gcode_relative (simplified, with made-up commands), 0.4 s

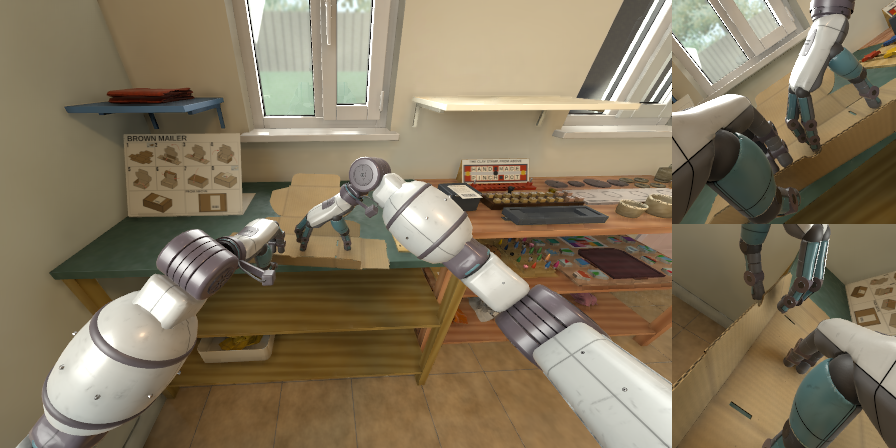R 818 -2 22, 13 -1 -99, 9 100 0, 112, tips 23 -7 153, 30 125 155, 6 126 155. L 739 127 52, 43 -9 -90, -88 18 -43, 26, tips 22 -33 153, 29 -80 154, 6 -78 155. Base. Head -3 33. Camera 268 -5 445, 84 -4 -54, -5 -100 0

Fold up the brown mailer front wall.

T1 G91 G1 X0.1 Y-0.2 Z4.9 A0.0 B0.0 C0.0 S115.2
T2 G91 G1 X-0.2 Y0.5 Z-0.2 A0.0 B-0.9 C0.0 S12.1
T2 M100 (thumb) 0.2 -4.7 0.1
T2 M100 (index) 0.0 6.4 0.1
T2 M100 (middle) 0.0 6.4 0.1
